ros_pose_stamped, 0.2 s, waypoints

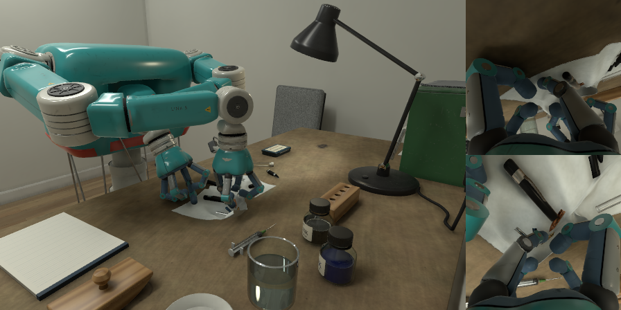R 546 -61 18, 0 0 -100, 89 45 0, 7, tips 0 0 123, 19 0 91, 0 20 91, -19 0 91. L 459 -98 11, 49 15 -86, -49 86 -13, 4, tips 0 -2 122, 20 0 91, 0 -19 91, -19 0 91. Camera 930 -500 315, -63 72 -31, 75 66 -1
right_pose: {position: {x: 0.5463, y: -0.0612, z: 0.0177}, orientation: {x: -0.525, y: -0.851, z: 0.000, w: 0.000}}
right_gripper: {position: 0.0066}
right_thumb: {thumb_x: 0.0000, thumb_y: -0.0002, thumb_z: 0.1232}
right_index: {index_x: 0.0190, index_y: 0.0000, index_z: 0.0909}
right_middle: {middle_x: 0.0000, middle_y: 0.0198, middle_z: 0.0908}
right_ring: {ring_x: -0.0190, ring_y: 0.0000, ring_z: 0.0912}
left_pose: {position: {x: 0.4586, y: -0.0984, z: 0.0111}, orientation: {x: -0.264, y: 0.927, z: 0.004, w: 0.266}}
left_gripper: {position: 0.0042}
left_thumb: {thumb_x: 0.0000, thumb_y: -0.0017, thumb_z: 0.1220}
left_index: {index_x: 0.0195, index_y: 0.0000, index_z: 0.0908}
left_middle: {middle_x: 0.0000, middle_y: -0.0193, middle_z: 0.0910}
left_ring: {ring_x: -0.0195, ring_y: 0.0000, ring_z: 0.0909}

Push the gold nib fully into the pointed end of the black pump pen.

right_pose: {position: {x: 0.5473, y: -0.0608, z: 0.0157}, orientation: {x: -0.525, y: -0.851, z: -0.001, w: 0.000}}
right_gripper: {position: 0.0069}
right_thumb: {thumb_x: 0.0000, thumb_y: -0.0007, thumb_z: 0.1229}
right_index: {index_x: 0.0191, index_y: 0.0000, index_z: 0.0908}
right_middle: {middle_x: 0.0000, middle_y: 0.0201, middle_z: 0.0912}
right_ring: {ring_x: -0.0191, ring_y: 0.0000, ring_z: 0.0911}
left_pose: {position: {x: 0.4582, y: -0.0986, z: 0.0067}, orientation: {x: -0.263, y: 0.928, z: 0.005, w: 0.263}}
left_gripper: {position: 0.0098}
left_thumb: {thumb_x: 0.0000, thumb_y: 0.0048, thumb_z: 0.1260}
left_index: {index_x: 0.0199, index_y: 0.0000, index_z: 0.0908}
left_middle: {middle_x: 0.0000, middle_y: -0.0198, middle_z: 0.0914}
left_ring: {ring_x: -0.0199, ring_y: 0.0000, ring_z: 0.0908}
